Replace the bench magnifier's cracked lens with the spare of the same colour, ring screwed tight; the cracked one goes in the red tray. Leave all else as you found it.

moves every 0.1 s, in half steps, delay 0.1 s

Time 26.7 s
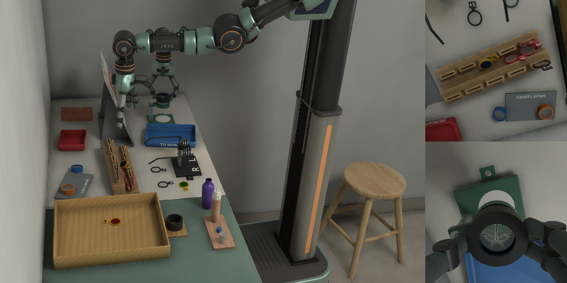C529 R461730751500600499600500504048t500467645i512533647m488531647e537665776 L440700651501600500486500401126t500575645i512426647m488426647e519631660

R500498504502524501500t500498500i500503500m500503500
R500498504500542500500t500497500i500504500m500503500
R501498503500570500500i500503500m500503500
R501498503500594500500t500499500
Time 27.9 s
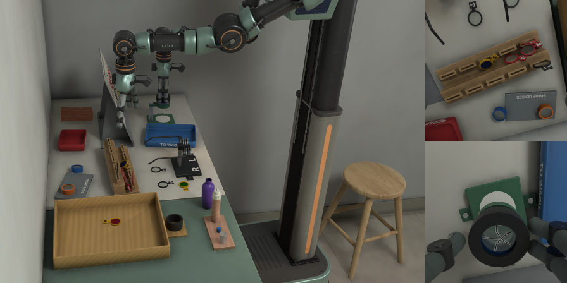C529 R461730752500600500496500400058t500462645i512537647m488537647e537665776 L440700651500600500486500401126t500575645i512426647m488426647e519631660

R503498499500604500500
R504498500500606500500
R504498500500604500500
R503498499500604500500
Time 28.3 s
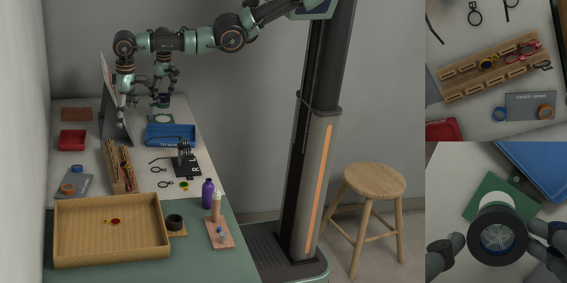C529 R461730752500600500428500431057t500462645i512537647m488537647e537665776 L440700651501600500486500401126t500575645i512426647m488426647e519631660

R503498499500606500500
R503498499499600502500t500504500i500496500m500496500
R503498499499568502500t500505500i500495500m500495500
R503498499500524500500t500505500i500495500m500495500
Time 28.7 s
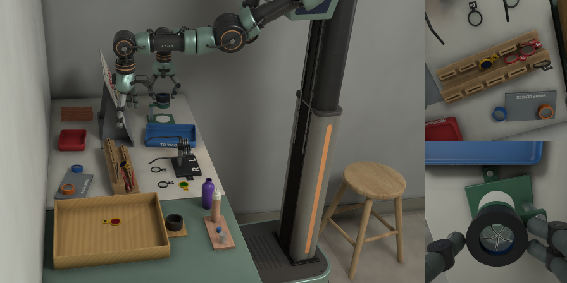C529 R461730752500600500400500505054t500464645i512535647m488535647e538665776 L440700651501600500486500401126t500575645i512426647m488426647e519631660

R503498499500464500500t500501500i500495500m500495500
R502498501502416501500t500512497i500490498m500491498
R502498501502392501500t500526492i500480495m500481495
R502498501500388500500t500536486i500472491m500474492
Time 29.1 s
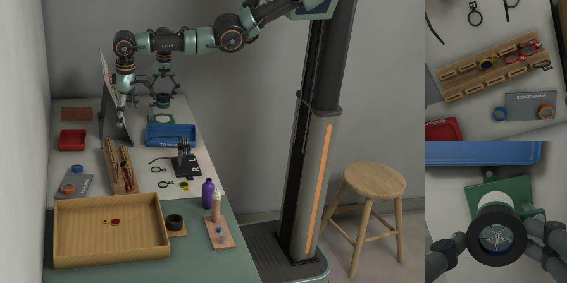C529 R461730752500600500402500480049t500466645i512532647m488532647e538665776 L440700651501600500486500401126t500575645i512426647m488426647e519631660

R502496501500384500500t500533487i500473491
R502498501500384500500m500474492
R502498501500384500500t500531489i500473492m500475493
R502498501500388500500t500530490i500474492m500476493
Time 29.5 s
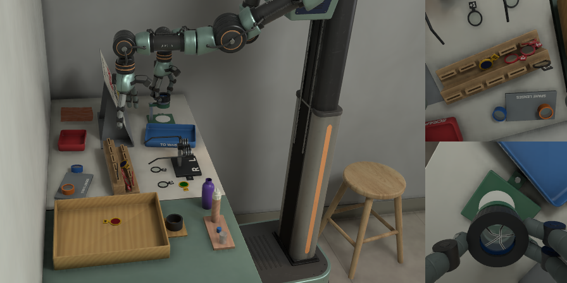C529 R461730752500600500448500415046t500468645i512532647m488531646e538665776 L440700651500600500486500401126t500575645i512426647m488426647e519631660

R502496501502386501500t500529490
R502496501502386501500
R502496501500388500500
R502496501500388500500t500528491i500475493m500477494
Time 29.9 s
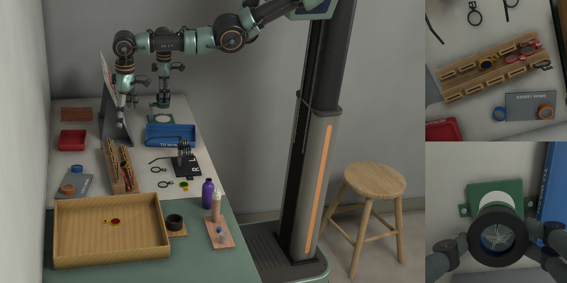C529 R461730752500600500527500404046t500468645i512532647m488531646e537665776 L440700651501600500486500401126t500575645i512426647m488426647e519631660

R502496501502384501500
R502496501502388501500
R501496498500386500500
R501496498500394500500i500476493
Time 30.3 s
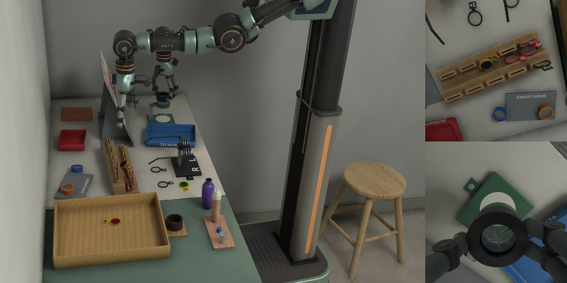C529 R461729752500600500589500454046t500468645i512532647m488531646e537665776 L440700651501600500486500401126t500575645i512426647m488426647e519631660

R501496498500432500500
R503498499500474500500t500528491m500478494
hold
hold
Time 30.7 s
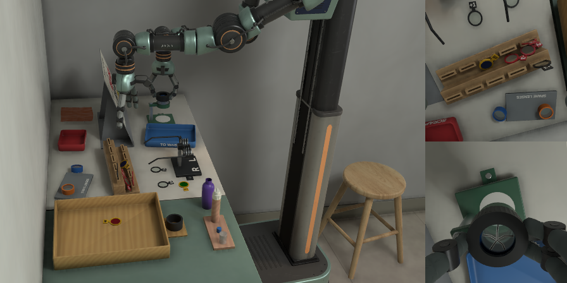C529 R461729752500600500600500504046t500468645i512532647m488531646e537665776 L440700651501600500486500401126t500575645i512426647m488426647e519631660

R502476505500502500500
R499458517500504500500
R489468552500510500500
R483494587500512500500
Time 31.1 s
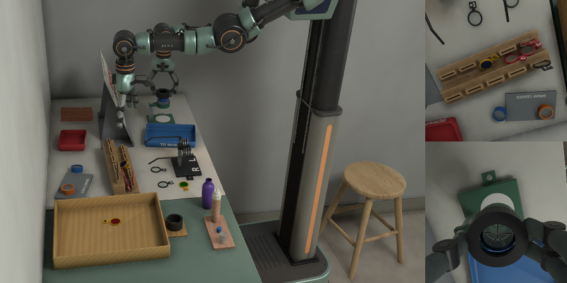C529 R460725753500600500600500503046t500468645i512532647m488531646e537665777 L440700651500600500486500401126t500575645i512426647m488426647e519631660

R479516605500514500500
R480534603500514500500
R484556585500514500500
R489576561500514500500
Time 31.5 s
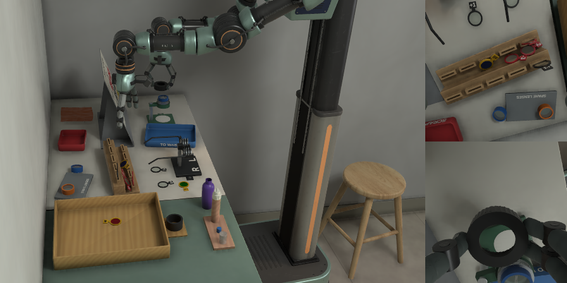C529 R456728773500600500600500493046t500468645i512532647m488531646e533662794 L440700651500600500486500401126t500575645i512426647m488426647e519631660

R494582537499514502500
R498576519501514503500
R501566507502514501500
R501552503502512501500
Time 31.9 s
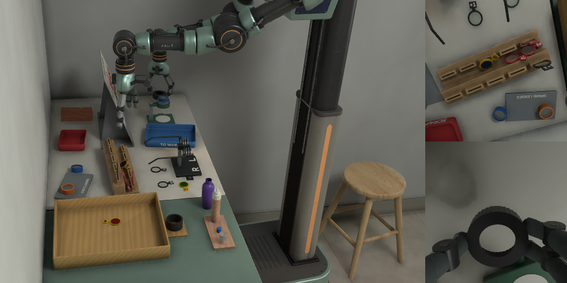C529 R454744783500600500598500483046t500468645i512532647m488531646e529661796 L440700651500600500486500401126t500575645i512426647m488426647e519631660

R502538501499508502500
R503526499
R503512499
R503502499502500501500
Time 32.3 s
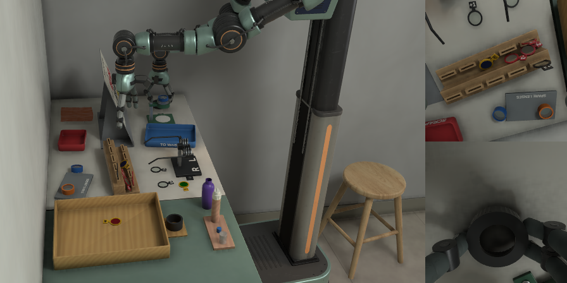C529 R454754783500600499597500477046t500468645i512532647m488531646e526661792 L440700651500600500486500401126t500575645i512426647m488426647e519631660

hold
hold
Rt500521494i500482495m500483496
Rt500507499i500494499m500494499
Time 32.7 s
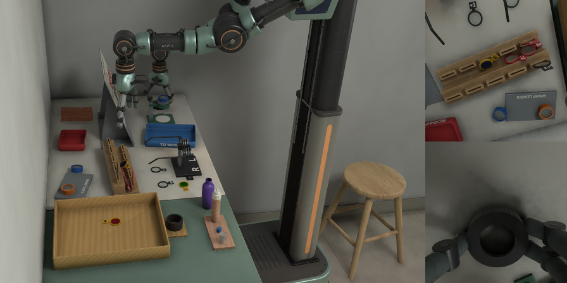C529 R454754783500600500597500477047t500468645i512532647m488531646e526661792 L440700651500600500486500401126t500575645i512426647m488426647e519631660

Rt500499500i500501500m500501500
R503498499t500498500i500502500m500502500
Rt500498500i500503500m500503500
Rt500498500i500503500m500503500
Rt500498500i500503500m500503500
hold
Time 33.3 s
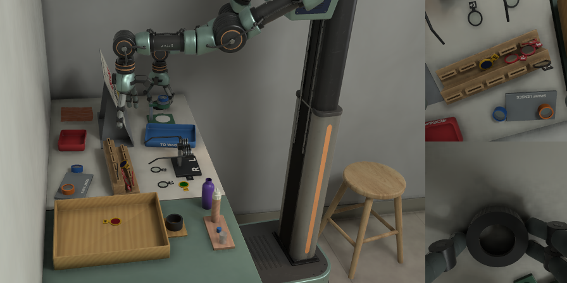C529 R454754783500600500597500477055t500464645i512536647m488535646e526661792 L440700651501600500486500401126t500575645i512426647m488426647e519631660

Ri500501500m500502500
Rt500499500
R503494499
R503474499500502500500
R503450499500506500500t500504500i500496500m500496500
R503426493500522500500t500505500i500495500m500495500
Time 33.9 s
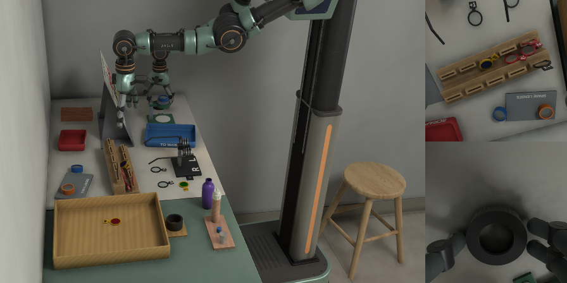C529 R454753783500600500597500476057t500463645i512537647m488537646e527661793 L440700651501600500486500401126t500575645i512426647m488426647e519631660

R507410481500536500500i500495500m500495500
R511404463500544500500i500498500m500498500
R515408445500546500500t500513497i500490498m500490498
R518420429500546500500t500505499i500496499m500496499
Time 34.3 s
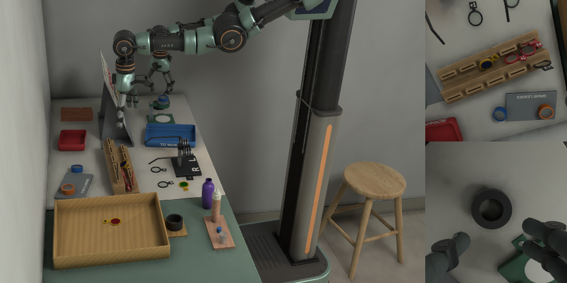C529 R455735779499600500589501455048t500467645i512532647m488532647e532661797 L440700651501600500486500401126t500575645i512426647m488426647e519631660

R520428416500546500500t500513497i500489498m500489498
R521442408498546499500t500495502i500503501m500503501
R523458409498546499500t500493502
R518490429501546498500
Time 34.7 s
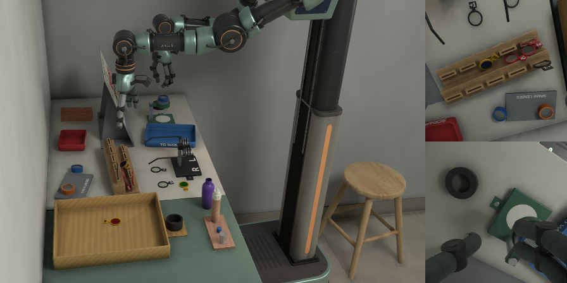C529 R459721763499600500570500428030t500477643i512524645m488524645e535664787 L440700651501600500486500401126t500575645i512426647m488426647e518631660

R513516453501542498500
R507520481500526500500
hold
R502500501
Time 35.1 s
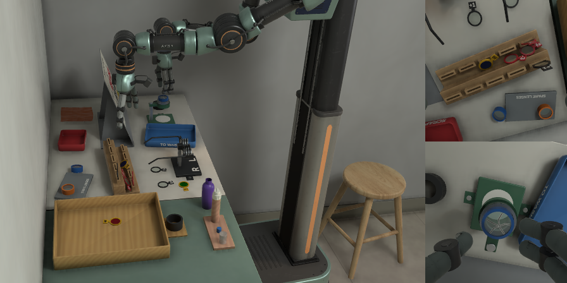C529 R461721752500600500546500411043t500469645i512530647m488529646e537665776 L440700651500600500486500401126t500575645i512426647m488426647e519631660

hold
R503500499
R503512499
R503524499
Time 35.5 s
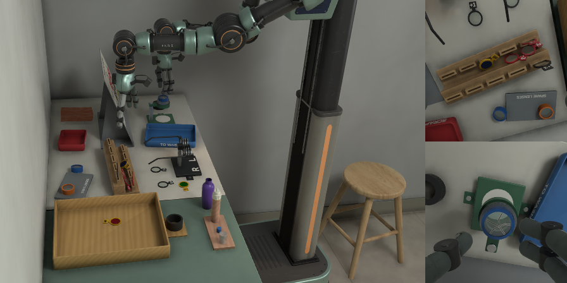C529 R461722752500600500546500411043t500469645i512530647m488529646e537665776 L440700651500600500486500401126t500575645i512426647m488426647e519631660

R502530501
R502530501
R502524501
R503520499
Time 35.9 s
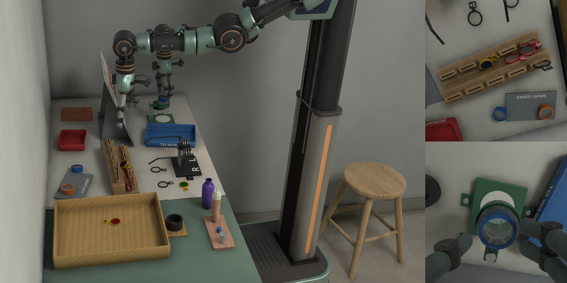C529 R461729752500600500546500411043t500469645i512530647m488529646e537665776 L440700651500600500486500401126t500575645i512426647m488426647e519631660

hold
hold
R502498501
Rt500508500i500492500m500492500
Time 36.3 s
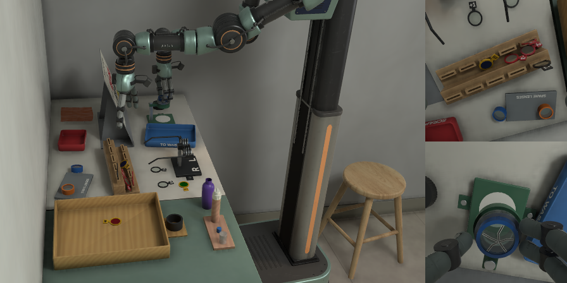C529 R461731752500600500546500411043t500469645i512530647m488529646e537665776 L440700651500600500486500401126t500575645i512426647m488426647e519631660

R502498501t500501500i500499500m500499500
Rt500505499i500496499m500497499
Rt500505500i500495500m500500501
Rt500504500i500495500m500501500
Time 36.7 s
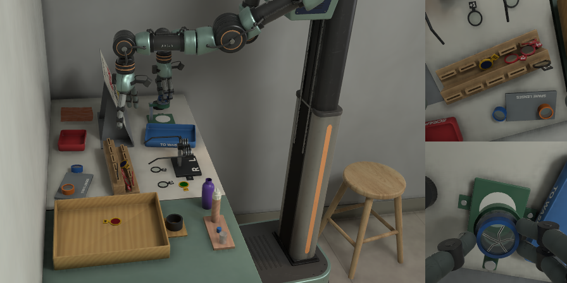C529 R461731752500600500546500411037t500473645i512526646m488527646e537665776 L440700651500600500486500401126t500575645i512426647m488426647e519631660

Rt500501500i500499500m500499500
Rt500504499i500496499m500496499
Rt500509497i500493498m500493498
Rt500510496i500492497m500492498
Rt500511497i500490497m500491498
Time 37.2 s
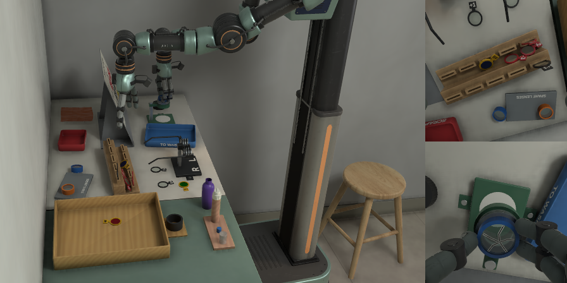C529 R461731752500600500546500411033t500476645i512525647m488525646e537665776 L440700651500600500486500401126t500575645i512426647m488426647e519631660

Rt500506498i500493498m500494499
Rt500506499
hold
R502486501
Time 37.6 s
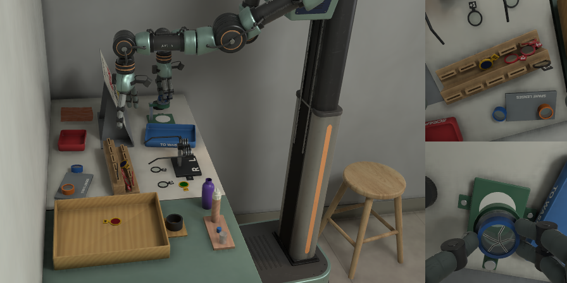C529 R461731752500600500546500411033t500476645i512525646m488525646e537665776 L440700651500600500486500401126t500575645i512426647m488426647e519631660

R504466502
R522456515
R552462535500498500500
R575474551500496500500t500508498
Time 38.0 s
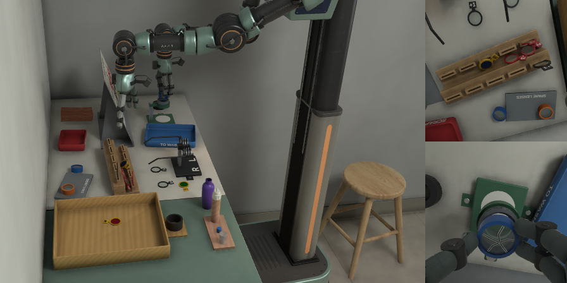C529 R462725753500600500546500411033t500475645i512525646m488525646e539665777 L440700651501600500486500401126t500575645i512426647m488426647e519631660

R583482559500496500500t500509497i500492498m500494498
R578486555500496500500t500510497m500493498
R562490542498496499500t500511497i500491498m500492498
R540494528499496497500
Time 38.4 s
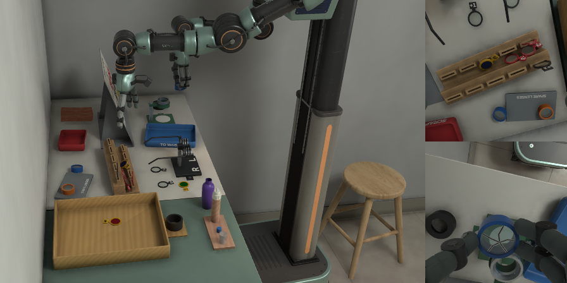C529 R478721764499600500549501413032t500475645i512524646m488525646e554664791 L440700651500600500486500401126t500575645i512426647m488426647e519631660

R517498510501498498500t500509497i500492498m500494499
Rt500507498i500494499m500495499
hold
R503498499
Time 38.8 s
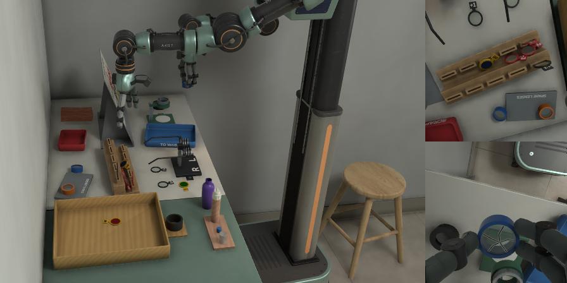C529 R483721768500600500550500414032t500476645i512525646m488525646e557663797 L440700651501600500486500401126t500575645i512426647m488426647e518631660

Ri500493498 B500500502
B501499508
B502498516
B503496525
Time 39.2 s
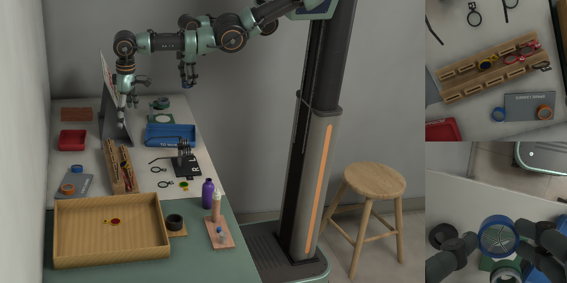C529 R483721767500600500551500414032t500476645i512525647m488525646e557663797 L441700650500600500487500401126t500575645i512426647m488426647e519631660

B504495533
B506494541
B507492549
B507491556
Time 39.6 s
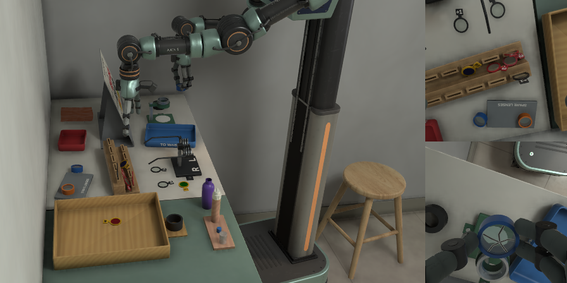C529 R477721759500600500559500419032t500475645i512525646m488525646e548663795 L446700638501600500496500400126t500575645i512426647m488426647e523631655

B507491562
B509490567
B510489573
B510489577
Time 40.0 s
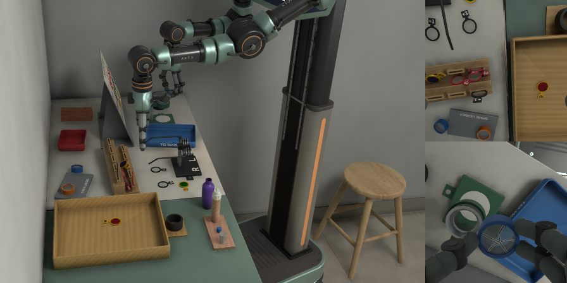C529 R468721742500600500572500431032t500475645i512525646m488525646e531663790 L459700618501600500514500401126t500575645i512426647m488426647e532631648

B510489581
B511488584
B511488583
B511488584
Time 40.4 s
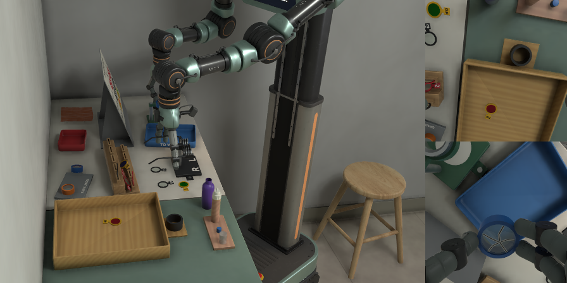C529 R461721717500600500586500450032t500475645i512525646m488525646e511663779 L481700594501600500537500407126t500575645i512426647m488426647e545631641

B511487585
B511487585
B511488581
L503498504499502502500 B510489577
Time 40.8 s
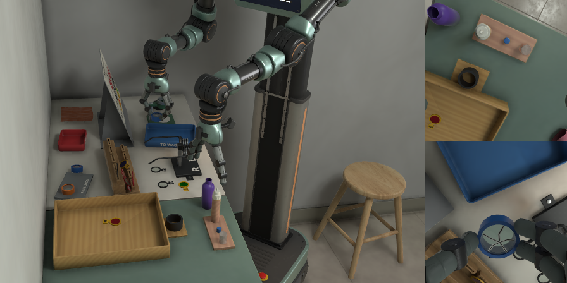C529 R460721690500600500596500473032t500475645i512525646m488525646e493663763 L510700577501600500559500419126t500575645i512426647m488426647e560631637

B510489574
L505498503500500500500 B509490571
L504496502 B509491565
B507492558
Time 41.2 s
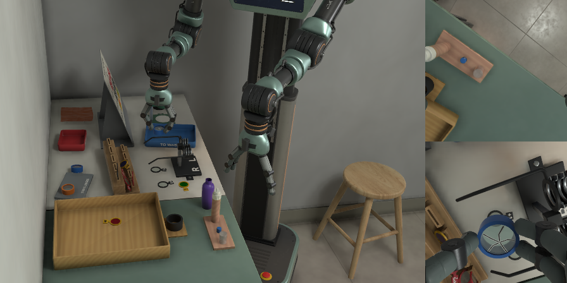C529 R465721667500600500600500494032t500475645i512525646m488525646e482663745 L539700567500600500575500433126t500575645i512426647m488426647e575631638

B507492553
B505493544
B505494536
B503496528
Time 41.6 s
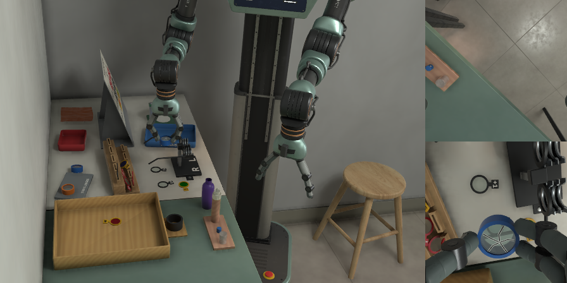C529 R472721651500600500599500510032t500475645i512525646m488525646e476663731 L560700564500600500584500446126t500575645i512426647m488426647e584631639

B502497519
B501498511
hold
hold
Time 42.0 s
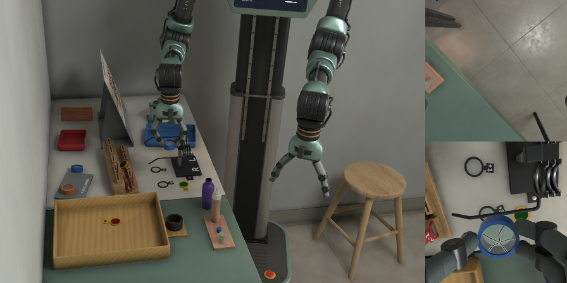C529 R475721646500600500599500516032t500475645i512525646m488525646e474663725 L569700564500600500587500452126t500575645i512426647m488426647e588631641

hold
hold
hold
R488480506500510500500
